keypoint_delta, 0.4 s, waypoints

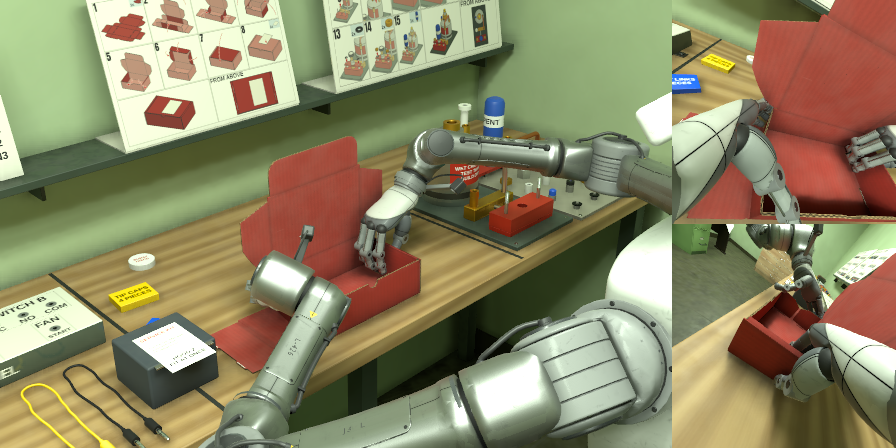R 78 748 1385, -9 99 -8, -74 -12 -66, 3, tips 18 45 132, 24 64 135, 6 64 134, -11 65 130. L -61 719 1241, 56 58 59, 80 -20 -57, 104, tips 6 38 115, 25 -135 118, 6 -138 117, -11 -132 119. Base. Camera 1573, -1 43 90, 100 2 0

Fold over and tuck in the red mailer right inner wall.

R488503491518500516525505522t499530484i498481491m499490495r500496499 L501508500497502502496497502t499488508i499504502m500503501r500500500
